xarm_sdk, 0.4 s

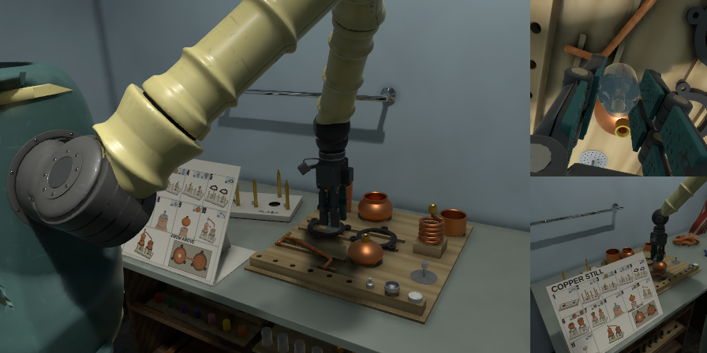R 675 -255 893, -1 -1 -100, 99 11 -1, 33. Camera -266 -781 1397, 74 58 -34, 60 -80 -6
arm.set_servo_cartesian([675.2, -255.2, 892.8, -179.6, 0.5, 96.0])
arm.set_gripper_position(248)

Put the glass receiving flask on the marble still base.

arm.set_servo_cartesian([696.8, -160.3, 897.9, -179.6, 0.3, 98.4])
arm.set_gripper_position(177)
